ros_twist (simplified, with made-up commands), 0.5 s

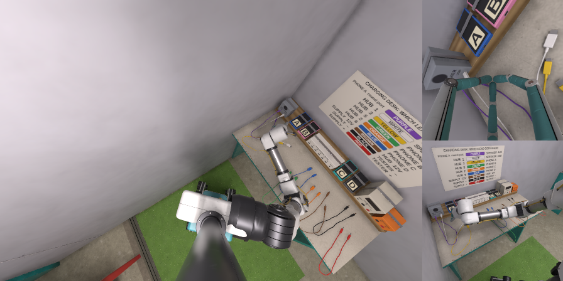R 645 -340 72, 59 -27 -76, -61 46 -64, 4, tips 0 -8 200, 7 4 199, -7 4 200. Base. Camera 30 6 1142, 35 9 -93, 24 -97 0

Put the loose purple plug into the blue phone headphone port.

twist: {linear: {x: 0.053, y: 0.049, z: -0.039}, angular: {x: -0.17, y: 0.02, z: 0.47}}
gripper: {position: 0.004}
thumb: {thumb_x: 0.000, thumb_y: 0.000, thumb_z: 0.000}
index: {index_x: 0.000, index_y: 0.000, index_z: 0.000}
middle: {middle_x: 0.000, middle_y: 0.000, middle_z: 0.000}
cmd_vel: {linear: {x: 0.000, y: 0.000}, angular: {z: 0.000}}
